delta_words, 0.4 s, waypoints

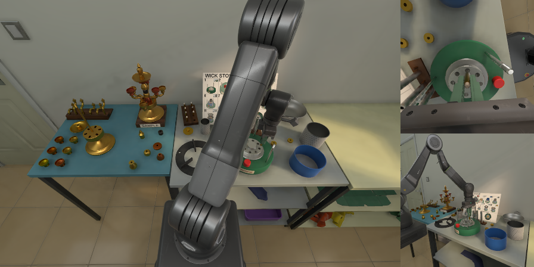R 292 649 540, 0 100 0, -23 0 -97, 11. Base. Head 0 48. Camera 1575, 0 74 67, 100 0 0

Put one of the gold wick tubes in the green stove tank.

R left 1 down 18 tipaway 0 close 3 B500500500
